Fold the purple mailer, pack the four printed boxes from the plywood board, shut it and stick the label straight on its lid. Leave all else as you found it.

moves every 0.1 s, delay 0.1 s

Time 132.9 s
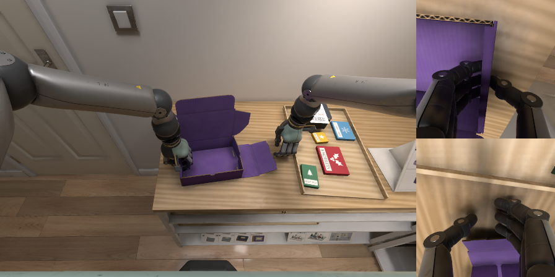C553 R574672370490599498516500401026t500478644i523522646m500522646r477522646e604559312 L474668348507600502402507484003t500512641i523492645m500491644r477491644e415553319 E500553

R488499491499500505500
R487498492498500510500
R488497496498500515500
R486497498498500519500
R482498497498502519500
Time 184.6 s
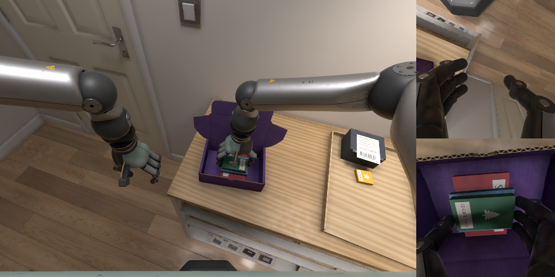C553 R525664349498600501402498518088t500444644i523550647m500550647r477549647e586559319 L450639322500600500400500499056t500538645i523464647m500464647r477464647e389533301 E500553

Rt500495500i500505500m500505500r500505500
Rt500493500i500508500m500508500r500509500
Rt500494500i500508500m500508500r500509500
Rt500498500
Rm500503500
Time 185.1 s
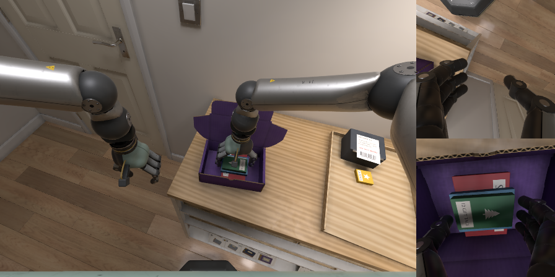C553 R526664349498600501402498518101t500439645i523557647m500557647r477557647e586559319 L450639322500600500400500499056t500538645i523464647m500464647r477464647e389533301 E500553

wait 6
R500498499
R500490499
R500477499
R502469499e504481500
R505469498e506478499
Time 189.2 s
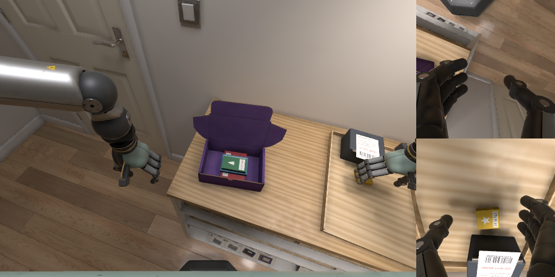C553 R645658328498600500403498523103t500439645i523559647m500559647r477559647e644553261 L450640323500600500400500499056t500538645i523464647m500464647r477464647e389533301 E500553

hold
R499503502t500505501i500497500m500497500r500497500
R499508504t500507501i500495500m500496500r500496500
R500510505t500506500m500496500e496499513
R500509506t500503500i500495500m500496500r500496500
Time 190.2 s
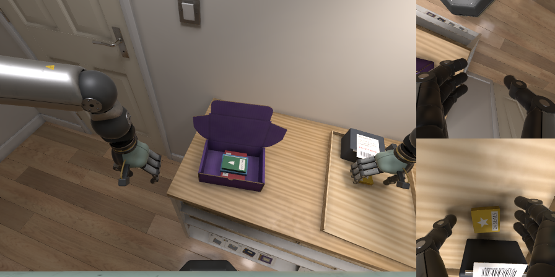C553 R645665333498600500403498523089t500445645i523550647m500552647r477552647e641554269 L450639323500600500400500499056t500538645i523464647m500464647r477464647e389532301 E500553

R501513506t500504500i500495500m500495500r500495500
R501507503t500504500i500495500m500495500r500495500
R499501501t500504500i500495500m500495500r500495500
Rt500504500i500495500m500495500r500495500
Rt500504500i500495500m500495500r500495500
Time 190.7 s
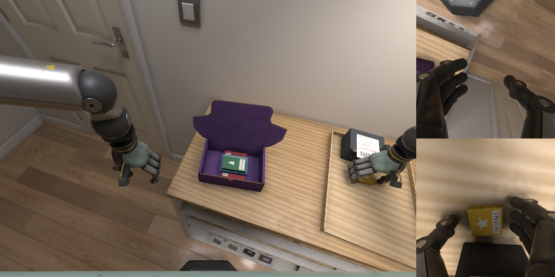C553 R646671336498600500403498523078t500449645i523543647m500545647r477545647e639556273 L450639322500600500400500499056t500538645i523464647m500464647r477464647e389532301 E500553

Rt500504500i500495500m500495500r500495500
Rt500504500i500495500m500495500r500495500
Rt500504500i500495500m500495500r500495500
Rt500505500i500495500m500495500r500495500
Rt500505500i500495500m500495500r500495500
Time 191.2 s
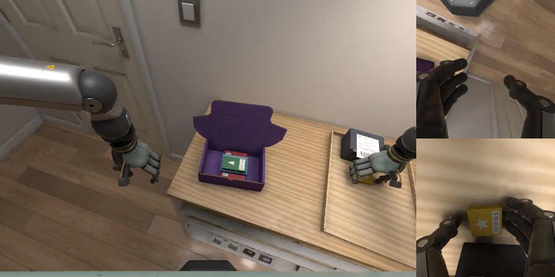C553 R646671336498600500403498523066t500454645i523536647m500538647r477539647e639556274 L450639322500600500400500499056t500538645i523464647m500464647r477464647e389532301 E500553

Rt500505500i500495500m500495500r500495500
Rt500505500i500495500m500495500r500495500
Rt500505500i500495500m500495500r500495500
Rt500505500i500495500m500495500r500495500
Rt500505500i500495500m500495500r500495500
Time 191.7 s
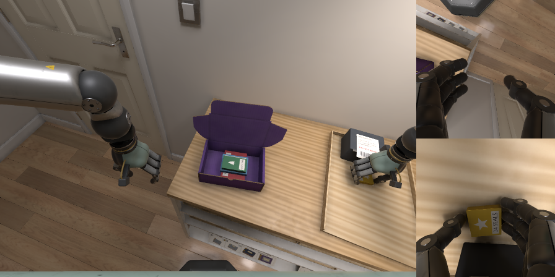C553 R646671336498600500403498523053t500461645i523529647m500532647r477532647e639556274 L450639322500600500400500499056t500538645i523464647m500464647r477464647e389532301 E500553

Rt500501500i500495500m500494500r500494500
Ri500495500m500500499r500499500
Ri500495500
Rt500501500i500495500m500501500
Ri500495500
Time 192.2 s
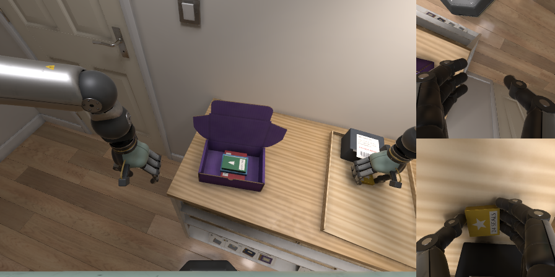C553 R646670336498600500403498523050t500462645i523522647m500529647r477529647e639556274 L450639322500600500400500499056t500538645i523464647m500464647r477464647e389532301 E500553

Ri500495500
Ri500495500
Ri500495500
Ri500495500
Ri500495500
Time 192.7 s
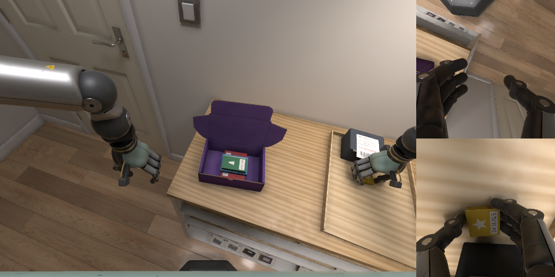C553 R646671336498600500403498523051t500462645i523515647m500530647r477529647e639556274 L450639322500600500400500499056t500538645i523464647m500464647r477464647e389532301 E500553

Ri500495500
Ri500495500
Ri500495500
Ri500494500
Rt500503499i500499499m500498499r500498499
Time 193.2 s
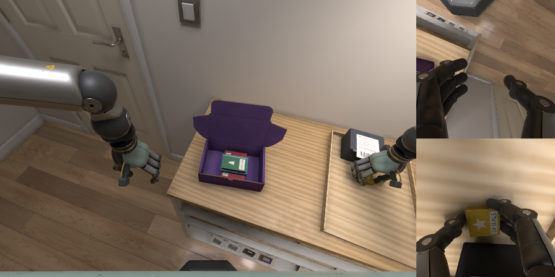C553 R646671336498600500403498523051t500462645i523509647m500530647r477529647e639556274 L450639322500600500400500499056t500538645i523464647m500464647r477464647e389532301 E500553

Rt500508499i500498498m500496499r500495499
Rt500512498i500498498m500494499r500493499
Rm500494499r500493499
Rt500511498i500497499m500492499r500492499
Ri500497499r500491498
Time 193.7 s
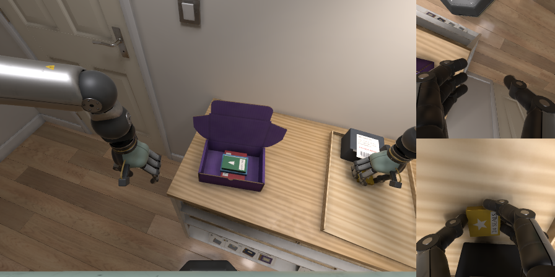C553 R646671336498600500403498523048t500464645i523505645m500529647r477529647e639556274 L450639322500600500400500499056t500538645i523464647m500464647r477464647e389532301 E500553

hold
Rr500492498
hold
R499497498
R498490493
R496481487
R494475481
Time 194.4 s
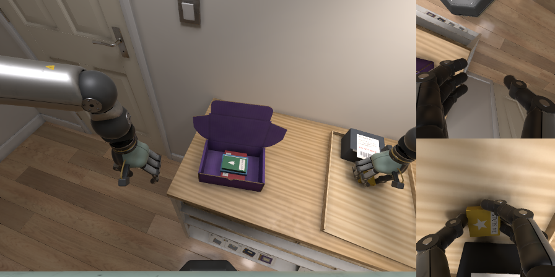C553 R645668334498600500403498523047t500464645i523502644m500529647r477528647e640556272 L450639322500600500400500499056t500538645i523464647m500464647r477464647e389532301 E500553

R492473478
R487475482
R478479488
R465486497
R454491504
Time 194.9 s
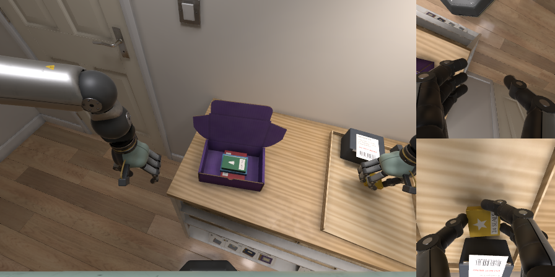C553 R637656326498600501403498523047t500464645i523502644m500529647r477528647e645553259 L450639323500600500400500499056t500538645i523464647m500464647r477464647e388533302 E500553

R448494507500499500500e495494519
R448495507e493493523
R448494507500499501500e491495526
R448494507e488495529
R448495507500499500500e485496533
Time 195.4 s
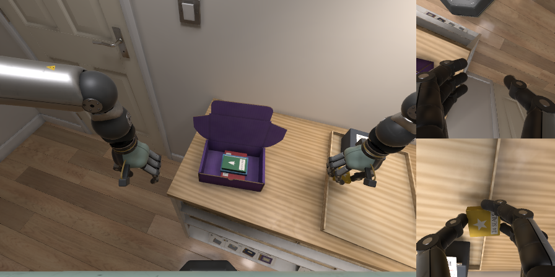C553 R610653329498600501402497522047t500464645i523502644m500529647r477528647e642551267 L450639323500600500400500499056t500538645i523464647m500464647r477464647e389533301 E500553

R447495508
R447495507500499500500
R448496507
R448496507500499500500
R449496507e471496537
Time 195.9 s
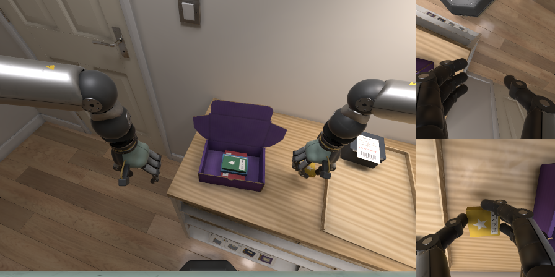C553 R581651334498600501402498520047t500464645i523502644m500529647r477528647e632549285 L450639322500600500400500499056t500538645i523464647m500464647r477464647e389532301 E500553

R449497508500499501500e468495536
R448498508
R448498508500499500500
R448498508500499500500
R449498508
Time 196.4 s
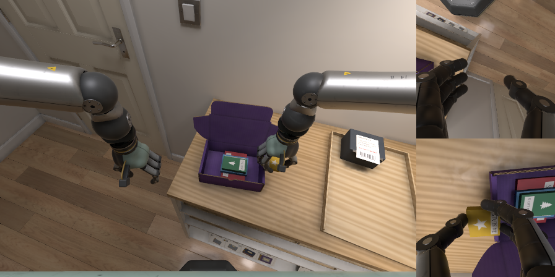C553 R552650338498600500402498518047t500464645i523502644m500529647r477528647e615549304 L450640322500600500400500499056t500538645i523464647m500464647r477464647e389533301 E500553

R449499508501499501500
R451501508e457501522
R455504507e458503519
R471512507 Le500504500
R488522506500500500500e482516507
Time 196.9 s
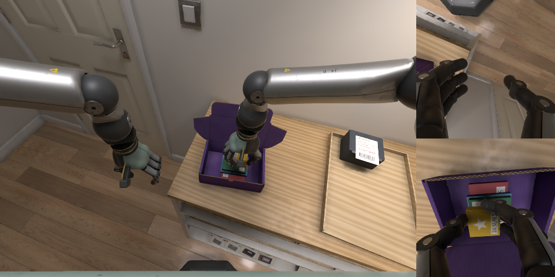C553 R526653343497600501402497517047t500464645i523502644m500529647r477528647e593552317 L450641322500600500400500499056t500538645i523464647m500464647r477464647e390534301 E500553

R498522504e489512504
R501515503
R502509499
hold
hold
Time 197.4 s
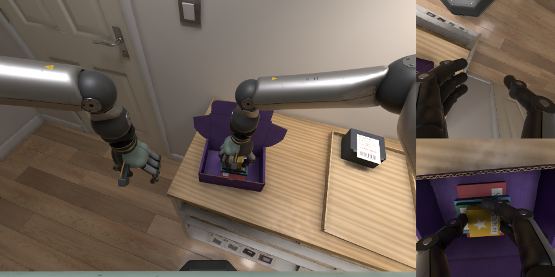C553 R524660345498600500402498517047t500464645i523502644m500529647r477528647e587555319 L450639322500600500400500499056t500538645i523464647m500464647r477464647e389533301 E500553

hold
hold
hold
R502500500
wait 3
Rt500505499m500496499r500496499
Rt500501500m500499500r500499500
Rt500499500i500501500m500501500r500501500
hold
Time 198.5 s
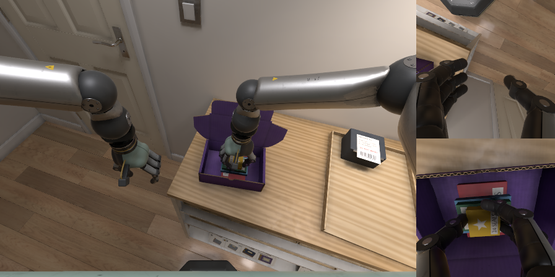C553 R525660345497600501402497517049t500463645i523502644m500530647r477529647e588556319 L450639322500600500400500499056t500538645i523464647m500464647r477464647e389533301 E500553

Rt500499500i500502500m500501500r500501500
Rt500499500i500502500m500501500r500501500
Rt500495500i500506501m500505500r500505500
Rt500491500i500515502m500508500r500508500
Rt500489500i500521502m500510500r500510500
Rt500493500i500522501m500506499
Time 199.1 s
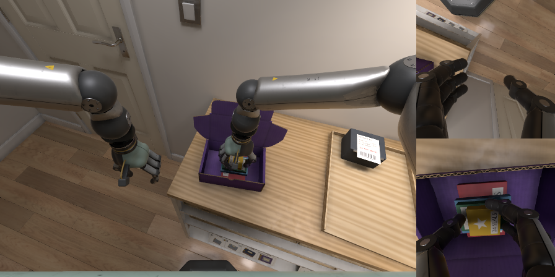C553 R525660345497600501402497517061t500458645i523512646m500536647r477535647e588556319 L450639322500600500400500499056t500538645i523464647m500464647r477464647e389533301 E500553

Rt500497500i500519501
Rt500501500i500515501
Rt500502500i500513500
Rt500503500
Rt500503500
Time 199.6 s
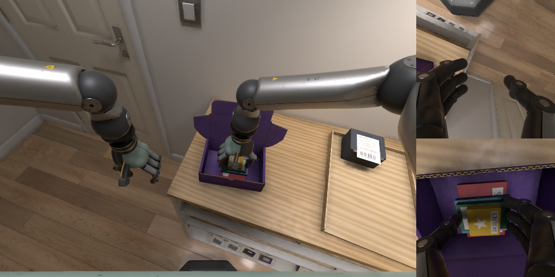C553 R525660345497600501402497517069t500454645i523537647m500540646r477541647e588556319 L450639322500600500400500499056t500538645i523464647m500464647r477464647e389533301 E500553

Rt500503500
Rt500503500
R500491499 L503496508501505499500t500496500i500504500m500503500r500503500
R500478499 L507490523502515498500t500493500i500507500m500507500r500507500
R502469499500499500500 L510485534503521498500t500490500i500510500m500510500r500510500
R505467499500497500500 L511484537503522497500t500489500i500511500m500512500r500512500e514490507
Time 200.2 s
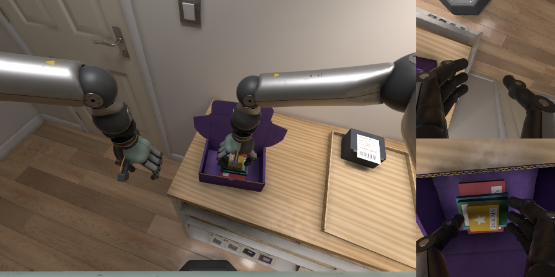C553 R525656345497600501402497517065t500457645i523541647m500540646r477541647e589553319 L451637327502600501400502510051t500535645i523467647m500466647r477466647e390532301 E500553

R510467500501493501500 L511484537503523497500t500491498i500505499m500504499r500504499
R517466501502486502500 L510484537503523497500t500499500i500501500m500501500r500501500
R523465502502481502500 L510484537503523497500t500499500i500502500m500502500r500501500
R526466503503479502500e526475484 L511484537503523497500t500495499i500503499m500503500r500503500
R527465504503478502500e522466482 L511485537503523497500t500482494i500510497m500509498r500509498
